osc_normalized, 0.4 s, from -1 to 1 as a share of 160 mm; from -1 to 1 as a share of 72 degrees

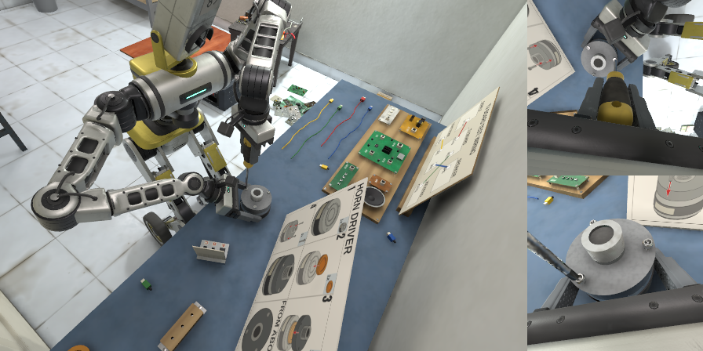R 439 -52 805, 56 66 -50, 76 -65 0, 92. L 402 -57 997, 0 0 -100, -98 19 0, 32. Base. Camera 749 -440 1538, -39 51 -77, 71 69 10

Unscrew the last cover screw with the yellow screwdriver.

[0.000, 0.000, 0.000, 0.000, 0.000, 0.000, -0.60, 0.004, -0.007, -0.002, 0.002, -0.005, -0.713, 0.68, 0.000, 0.000, 0.000]
